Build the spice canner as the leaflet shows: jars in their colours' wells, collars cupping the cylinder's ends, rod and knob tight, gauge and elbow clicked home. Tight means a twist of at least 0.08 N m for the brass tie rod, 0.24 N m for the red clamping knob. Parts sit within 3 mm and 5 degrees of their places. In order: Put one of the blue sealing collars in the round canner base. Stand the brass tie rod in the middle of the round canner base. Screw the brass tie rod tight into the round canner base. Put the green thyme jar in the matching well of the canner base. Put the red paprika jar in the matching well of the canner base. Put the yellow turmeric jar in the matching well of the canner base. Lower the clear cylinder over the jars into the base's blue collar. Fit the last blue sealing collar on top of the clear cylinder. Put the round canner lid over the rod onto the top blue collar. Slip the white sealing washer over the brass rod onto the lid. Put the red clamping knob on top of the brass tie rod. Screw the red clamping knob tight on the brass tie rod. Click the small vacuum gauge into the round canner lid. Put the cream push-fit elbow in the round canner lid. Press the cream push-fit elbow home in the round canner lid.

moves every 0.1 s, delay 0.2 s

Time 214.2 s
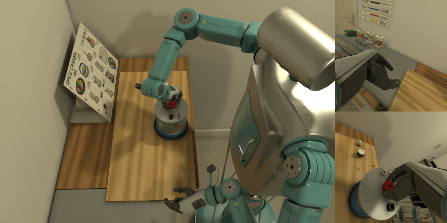C552 R508754460501600499583499556028t515523624i524566625m506567625e524678495 L507758360438558553564500577020t515477624i515429625m507457574e573723286

R500500499500550500500
R500500499500550500500
R500500500500550501500e520502528
R500500500500550501500
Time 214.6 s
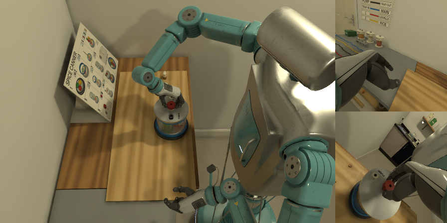C552 R508754460501600499600499495028t515523624i524566625m506567626e528680501 L507758360437557553564500577020t515477624i515429625m507457574e573723286

R499500500500550500500
R499500500500550500500e530499531
R499500500500550500500
R499500500500550501500e534494528
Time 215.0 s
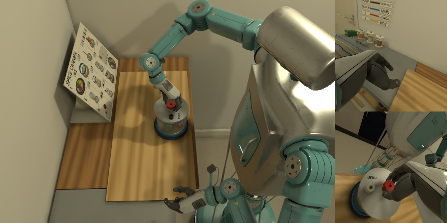C552 R508754459500600499564500423028t515523624i524566625m506567626e541681516 L507758360438557553564500577020t515477624i515429625m507457574e573722286

R499500501500550501500t502514497
R499500501500547501500t501506499i499497499m500496499
R499500501500542501500t499500500i500499500m500499500
R499500501500537501500t499499500i500501500m500501500e520493511
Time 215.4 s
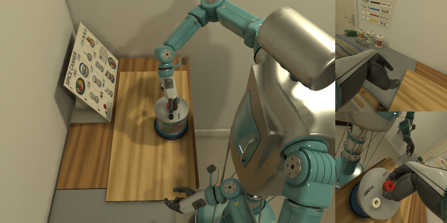C552 R508754459499600500498500400029t515523624i524567625m506567626e555679527 L507758360437557553564500577020t515477624i515429625m507457574e573722286

R499500501500526500500t499498500i500501500m500502500
R499500500500513500500t500498500i500502500
R500500500500501500500t500497500i500503500m500503500
R501501501501492500500t500492500i499511500m500510500
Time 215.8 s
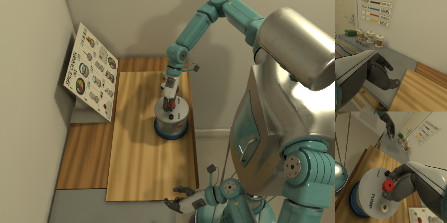C552 R507754459499600500460499408033t515521624i524569626m506570626e560677530 L507758360437558553564500577020t515477624i515429625m507457574e573723286

R501501501501478500500t500493500
R500501500500465500500t500496500i499507500m500506499
R500500499500457500500
R500500499500452500500
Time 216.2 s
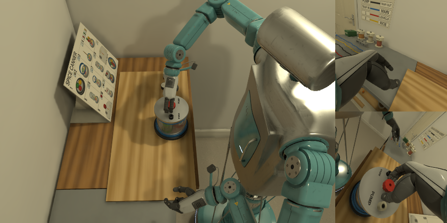C552 R508754460499600500487500401049t514515624i524579626m506579626e556678528 L507758360437557553564500577020t515477624i515429625m507457574e573723286

R500500499500450500500
R500500500499450500500
R500500500500450500500t501500500
R500500500501450500500e469501469
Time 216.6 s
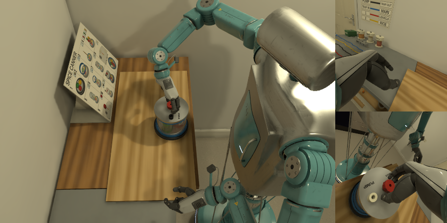C552 R508754459499600499555499416049t514515624i523579626m506579625e543682519 L507758360437558553564500577020t515477624i515429625m507457574e573723286

R500500500501450500500
R500500501501450500500e475496470
R500501501500450500500e477492470
R500500501500450500500t500501500i500499500
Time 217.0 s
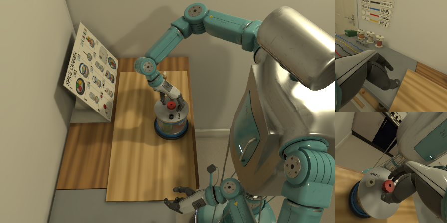C552 R508754459500600499597499474049t515515624i523579626m506579625e531682506 L507758360437558553564500577020t515477624i515429625m507457574e573723286

R500500500500450500500t500505500i500495500m500495500
R500500500501450500500e488493480
R500500500500451501500t500505500i500494500m500495500
R500500500500451500500t500504500i500494500m500495500
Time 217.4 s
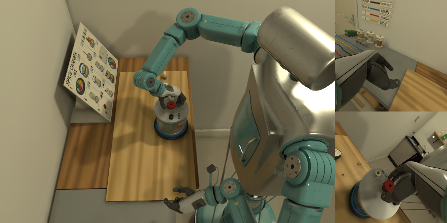C552 R508754460501600499589499546042t515518624i523576626m506575625e525679496 L507758360438558553564500577020t515477624i515429625m507457574e573723286

R500500500500463500500t500504500i500494500m500495500
R500499500500483500500t500504500i500494500m500495500
R500500500500496500500t500504500i500494500m500495500
Rt500499500i500498500m500495500e499497498
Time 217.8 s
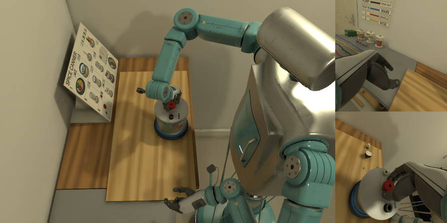C552 R508754460501600500555500584033t516522625i523569626m506570625e523677494 L507758360437557553564500577020t515477624i515429625m507457574e573723286

Rm500495500
Rt500505499i500496499m500499499
Rt500512498i500494499m500498499
Rt501517497i499492498m500496498
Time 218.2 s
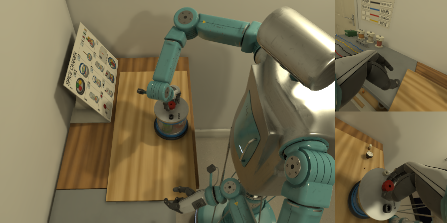C552 R508754460501600500555499584030t515522624i524567626m506567625e523676493 L507758360437558553564500577020t515477624i515429625m507457574e573723286

R500500500500505500500t501513497i499493498
R500500500500522500500i499492497m500495498
R500500500500540500500t501512497i499491498
R500500500500549500500t502513497m500494498e506507511
R500500500500551500500
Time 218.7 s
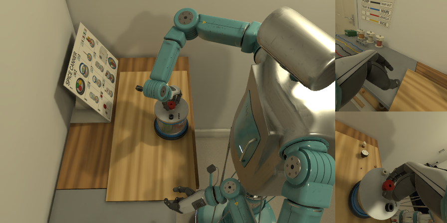C552 R508754460501600500577499564029t515523624i524567625m506567625e524678495 L507758360437558553564500577020t515477624i515429625m507457574e573723286

R500500500500550500500
R500500500500550500500t503514497e514503523
R500500500500550500500
R500500500500550501500
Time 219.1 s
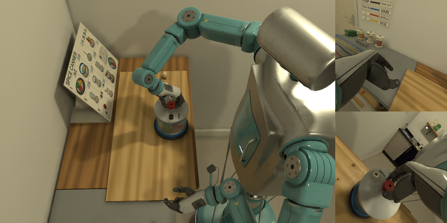C552 R508754459501600499600499495029t515523624i525566626m506567625e528681502 L507758360438558553564500577020t515477624i515429625m507457574e573723286

R500500500500550501500e527500532
R500500500500550500500
R499501500500550500500e531496530
R499501501500550501500
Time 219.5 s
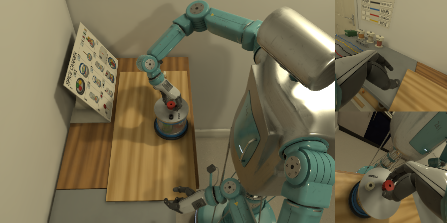C552 R508754459500600499571500430028t515523624i525567626m506567625e539681515 L507758360437557553564500577020t515477624i515429625m507457574e573722286

R500500501500550501500
R500501501500549501500t501510498i498493498m500496498
R500501501500545501500t500503500i500498500m500499500e529493518
R500501501500540501500t500499500i500501500m500501500
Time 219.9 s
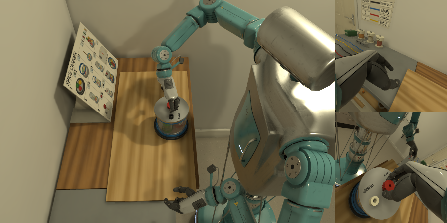C552 R508754459499600500506500400028t516523624i525567626m506567625e553679526 L507758360438557553564500577020t515477624i515429625m507457574e573722286

R500500501500531501500t500498500i500501500m500501500
R500500500500519500500t500498500i500501500m500502500
R500501500500507500500t500497500i500502500m500502500
R500500500500497500500t500494500i499507499m500506500
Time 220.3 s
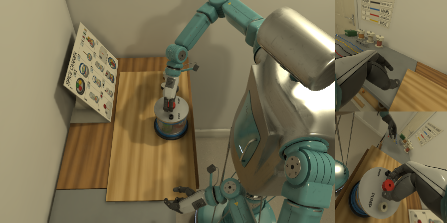C552 R507754459499600500461500408033t515522624i525569626m507570625e560677530 L507758360437557553564500577020t515477624i515429625m507457574e573723286

R501500500500485500500t500492500i499512499m500509500
R500500500500471500500t500495500i499509499
R500501499500461500500t500498500i500504500m500504500
R500500499500455500500
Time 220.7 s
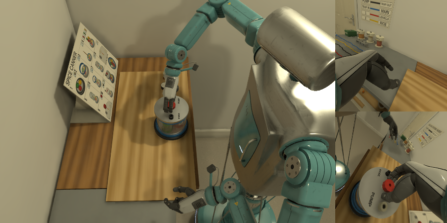C552 R508754460499600501480500402049t515515624i524579626m507578625e558678528 L507758360437557553564500577020t515477624i515429625m507457574e573723286

R501500500500451500500i500499500
R500500500499449500500
R500500500500450500500
R500500500500450500500e466500469
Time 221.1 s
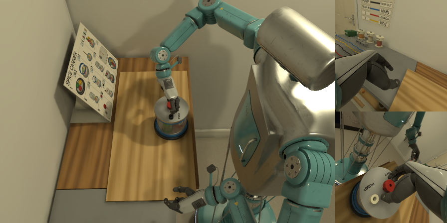C552 R508754460499600499547499412049t515515624i524579626m507579625e545682520 L507758360437558553564500577020t515477624i515429625m507457574e573723286

R500500500501450500500
R500500500501450500500
R500500500501450500500e477496470
R500500501500450500500e479492471
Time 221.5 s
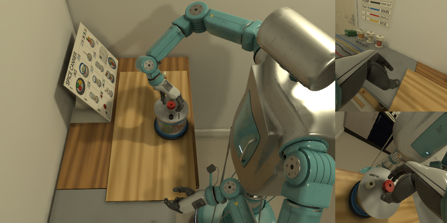C552 R508754459500600499594499466049t515515624i524579625m507579625e532682508 L507758360437558553564500577020t515477624i515429625m507457574e573723286

R499500501500450500500t500503500i500496500m500496500
R500500500500450500500t500505500i500495500m500495500e487494479
R500500500500450500500t500505500i500495500m500495500
R500500500500451501500t500504500i500495500m500495500
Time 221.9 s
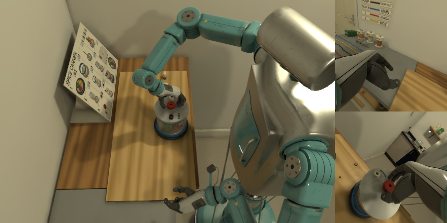C552 R508754460501600499593499537044t515517624i524576626m507576625e525679497 L507758360438558553564500577020t515477624i515429625m507457574e573723286

R500500500500456500500t500504500i500495500m500495500e495491491
R500500500501473500500t500504500i500495500m500495500
R500500500500490500500t500504500i500495500m500495500
R500500500t500501500i500494500m500495500
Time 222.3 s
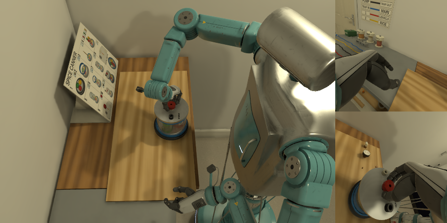C552 R508754460501600500556499583034t515521624i524570626m507570625e523676493 L507758360437557553564500577020t515477624i515429625m507457574e573723286

Rt500499500i500494500m500499500
Rt500502500i500499500m500499500
Rt500508499i499498499m500497499
Rt501513498i499496499m500494498
R500500500500513500500t500511498m500495498
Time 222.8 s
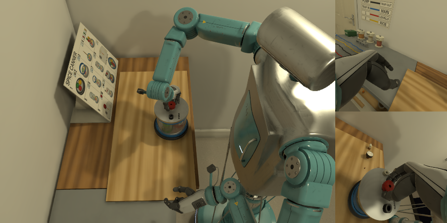C552 R508754460502600500555499584031t515521625i524567626m507568626e523676493 L507758360437557553564500577020t515477624i515429625m507457574e573723286

R500500500500533500500t500511498i499494499m499493498
R500501500500546500500t501511498i499494498
R500500500500550500500e508506514
R500500500500550500500
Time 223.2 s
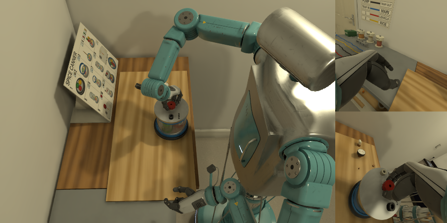C552 R508754460501600499583499556029t514523625i524566626m506568626e524679496 L507758360437558553564500577020t515477624i515429625m507457574e573723286

R500500500500550500500t502512497
R500500500500550500500t502514497i499493498m500492497e516503524
R500500500500550500500
R500500500500550500500
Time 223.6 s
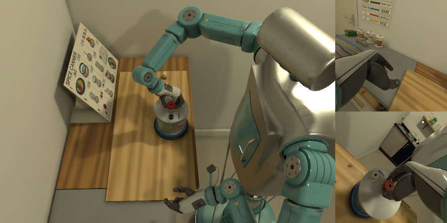C552 R508754460500600499599499486028t514524624i524566625m506567626e530681504 L507758360437558553564500577020t515477624i515429625m507457574e573722286

R500500500500550500500e525499530
R499500500500550500500t503514497
R499500500500550501500
R500500500500550501500
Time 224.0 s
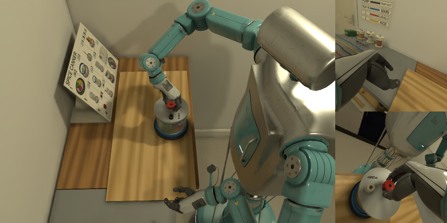C552 R508754459500600499564500423028t515524624i524566625m506567626e540681516 L507758360438558553564500577020t515477624i515429625m507457574e573723286

R500500501500550501500t501513497e535494525
R499500501500547500500t501506499i499496499m500496499
R499501501500542500500t500499500i500501500m500499500
R500501501500537501500m500501500
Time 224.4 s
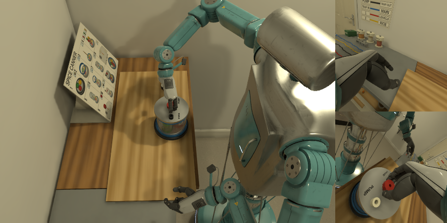C552 R508754459500600500498500400028t515524624i524567625m506568626e554679527 L507758360437557553564500577020t515477624i515429625m507457574e573722286

R500500501500526501500t500498500i500501500m500502500e513494507
R500500500500513501500t500498500i500501500m500502500
R500500500500501501500t500496500i500502500m500503500
R501501500500492500500t500492500i499510500m500509500
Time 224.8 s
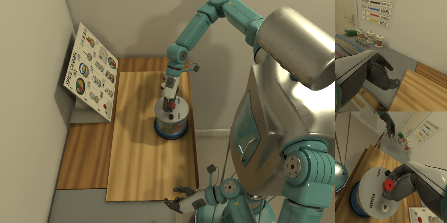C552 R507754459499600500460500408033t515522625i525569626m506570626e560677530 L507758360437558553564500577020t515477624i515429625m507457574e573723286

R501501501501478500500t500493500
R500500500500465500500t500496500i499507500m500506499
R500500499500457500500
R500500499500452500500
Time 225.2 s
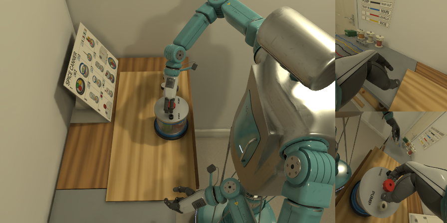C552 R508754460499600500487500401049t515515625i524579626m506578626e556678528 L507758360437558553564500577020t515477624i515429625m507457574e573723286

R500500499500450500500
R500500499500450500500
R500500500500450500500
R500500500500450500500e468501469
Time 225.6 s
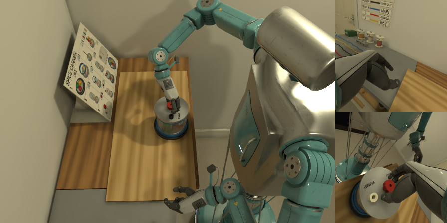C552 R508754459499600499555500416049t515515625i524579626m506579625e543682519 L507758360437558553564500577020t515477624i515429625m507457574e573723286

R500500501501450500500
R500500501501450500500
R500500500501450500500e477493469
R500500500501450500500t500503500i500499500
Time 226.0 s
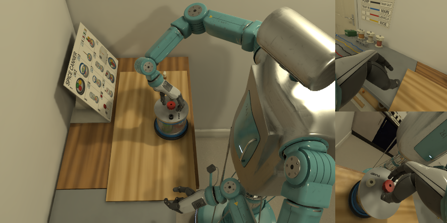C552 R508754459500600498597499474049t515515625i524579626m506579625e532682506 L507758360437558553564500577020t515477624i515429625m507457574e573723286

R499500501500450500500t500507500i500495500m500495500e485492477
R500501501500450500500
R500500500500450500500t500505500i500494500
R500499500500451500500t500505500i500494500m500495500e494491489
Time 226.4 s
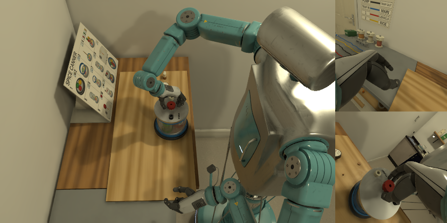C552 R508754460501600499589499546040t515520625i524575626m506575625e525679496 L507758360438558553564500577020t515477624i515429625m507457574e573723286

R500500500500464500500t500499500i500494500m500495500
R500500500500483500500t500499500i500494500
Ri500494500m500495500
R500500500i500494500m500495500
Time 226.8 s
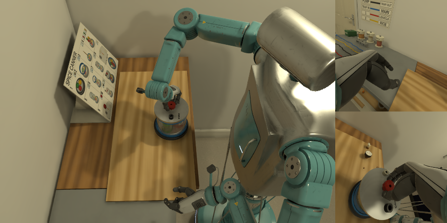C552 R508754460502600500555499583033t515521625i524569626m506570625e523677493 L507758360437557553564500577020t515477624i515429625m507457574e573723286

Ri500499499
Rt500503499i500497499m500500499
Rt500509499i499495499m500498499
R500500499500504500500t501513497i499492498m500496498
R500500499500522500500t501514497i499491498m500494498
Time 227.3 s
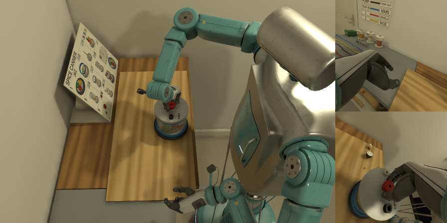C552 R508754460502600500555499583030t515521624i524566626m506568625e523677493 L507758360437558553564500577020t515477624i515429625m507457574e573723286

R500500500500540500500t501514497m500493498
R500500500500549500500i498491498e506506511
R501500500500550500500t502509499i499494499m500495499
R500500499500550500500t502503500i500499500m500499500
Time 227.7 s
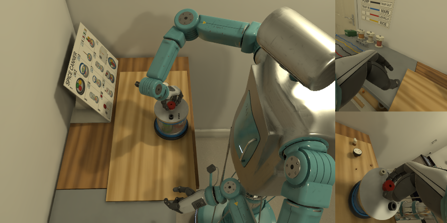C552 R508754460501600499587499549028t513523624i525565626m507568625e525679496 L507758360438558553564500577020t515477624i515429625m507457574e573723286

R500500499500546500500t502499500i500501500m500501500e512502520
R500500499500531500500t502499500i500502500m500502500
R500500500500514500500t502498500i499502500
R500500500500501500500t501498500i499502500m500502500
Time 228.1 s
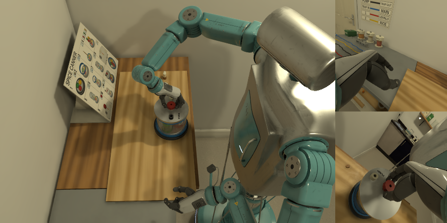C552 R508754460501600499599499489032t513521624i525567626m507569626e529680503 L507758360438558553564500577020t515477624i515429625m507457574e573723286

R500500500500489500500t501494500i499508499m500506500
R500500500500469500500t501492500i499512499m500508500
R500500500500453500500t501505500i500492499m500495500
R500500500500445500500t501507500i500494500m500494500e487493478
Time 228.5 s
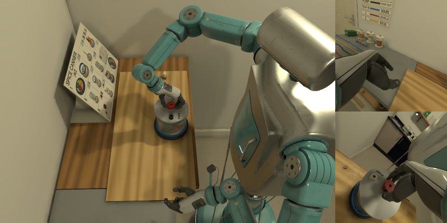C552 R508754460501600499600499497039t514518624i524572626m507573626e529681503 L507758360437558553564500577020t515477624i515429625m507457574e573723286

R500500500500444500500i500494500m500494500
R499500500500444500500t500506500i499496500m500494500
R500500500500449500500t499500500i500498500m500494500e496489493
R500500500500469500500t500503499i500498499m500498499
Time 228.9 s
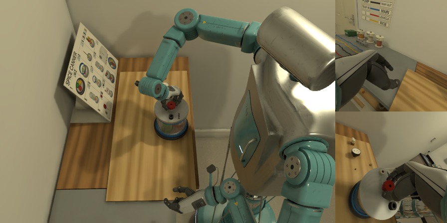C552 R508754460501600499565499576031t516522625i524568626m507569626e523678494 L507758360437557553564500577020t515477624i515429625m507457574e573723286

Rt499509498i499496499m499497498
Rt500513497i499495498
Rt499510498i499495499
Ri499494499m500496499
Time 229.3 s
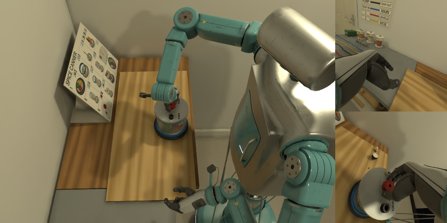C552 R508755460502600500541499591030t516523624i524568626m506567625e523676493 L507758360437558553564500577020t515477624i515429625m507457574e573723286

Rt501517496i499490498m500492497
Rt502526492i498486496m500488495
R500501500500513500500t502528492i498486496m500488495
R500503500500533500500t502528491i498485495m500488495
R500504500500547500500
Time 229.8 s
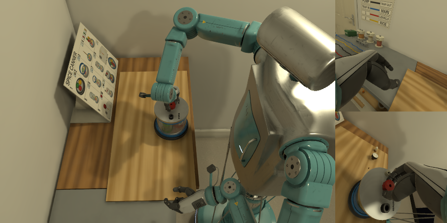C552 R508755460501600500548499588028t514524624i524567625m506566625e523676493 L507758360437557553564500577020t515477624i515429625m507457574e573723286

R501504500500552500500t506531489i498484495m499485494
R501503500500553500500t509534487i497483494m499483493e508507514
R501503499500553500500t510538485i497481494m499481492
R501503499500553500500t511537485
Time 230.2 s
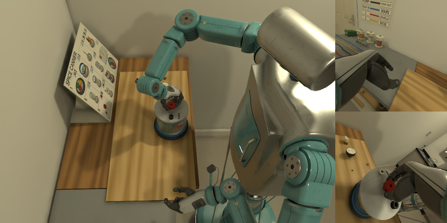C552 R508755460501600500590499544027t510524624i524566625m507567625e524680496 L507758360437558553564500577020t515477624i515429625m507457574e573723286

R500503499499554500500e519505528
R500503499499554500500t512538485
R500503499500553500500
R499503500500540500500t514538485i496482493e522499525
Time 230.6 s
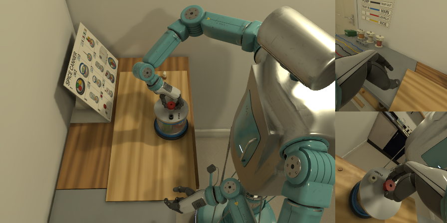C552 R508755460500600499592499461026t509525624i525565625m508567625e533682508 L507758360438557553564500577020t515477624i515429625m507457574e573722286

R499503500500520500500
hold
Rt516538484
hold
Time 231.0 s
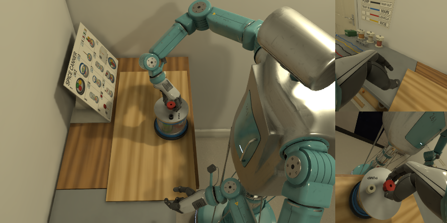C552 R508755459500600499573499432026t509525624i525565625m508567625e538681514 L507758360437557553564500577020t515477624i515429625m507457574e573723286

hold
Rt516539483i496482493m497480491e504511502
R499503499t511538484e507520503
Re509523503
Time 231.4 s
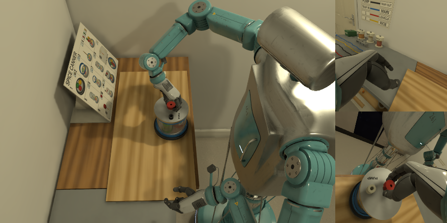C552 R508755460500600499573499432026t516525624i525564625m507567625e539683514 L507758360437557553564500577020t515477624i515429625m507457574e573723286

Re508522501
Rm500482493e508522500
Re508523499
Re507523498
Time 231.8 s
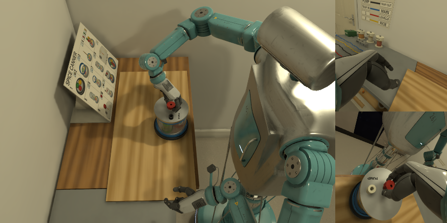C552 R508755460500600499573499432026t518525624i524564625m505567624e542692515 L507758360437557553564500577020t515477624i515429625m507457574e573722286

Rt506538485e507523496
Re508524495
Re508524493
Re507524492
